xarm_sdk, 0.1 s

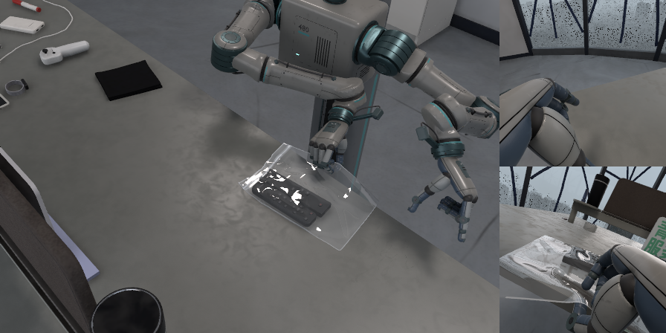R 402 266 8, 38 35 -86, 92 -4 39, 1, tips 17 32 104, 19 59 104, 7 36 87, -9 31 79, -18 32 70. L 463 550 106, 57 -4 -82, -14 -99 -4, 64, tips 15 10 122, 16 -103 119, 6 -36 87, -8 -31 78, -18 -32 71. Camera 1231 681 908, -55 -46 -70, -65 76 2
right.set_servo_cartesian([401.7, 265.7, 8.1, 155.7, -19.6, 96.3])
right.set_gripper_position(9)
right.move_thumb(17.2, 31.7, 104.0)
right.move_index(18.8, 59.0, 103.7)
right.move_middle(6.7, 36.3, 87.0)
right.move_ring(-8.7, 31.5, 78.6)
right.move_little(-17.9, 31.8, 70.1)
left.set_servo_cartesian([463.2, 550.0, 105.6, -177.0, -35.0, -9.6])
left.set_gripper_position(587)
left.move_thumb(15.2, 9.7, 122.1)
left.move_index(15.7, -103.2, 118.6)
left.move_middle(6.3, -36.0, 87.2)
left.move_ring(-8.3, -31.1, 77.8)
left.move_little(-18.4, -32.0, 70.6)

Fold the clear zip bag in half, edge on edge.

right.set_servo_cartesian([399.5, 266.1, 7.1, 155.7, -19.6, 96.2])
right.set_gripper_position(0)
right.move_thumb(17.2, 35.7, 104.0)
right.move_index(18.8, 55.0, 102.7)
right.move_middle(6.6, 36.4, 87.2)
right.move_ring(-8.7, 31.3, 78.1)
right.move_little(-17.7, 32.0, 70.7)
left.set_gripper_position(583)
left.move_thumb(15.3, 9.7, 122.1)
left.move_index(15.2, -102.6, 118.9)
left.move_middle(6.2, -36.2, 86.6)
left.move_ring(-8.3, -31.0, 77.3)
left.move_little(-17.5, -32.3, 70.8)
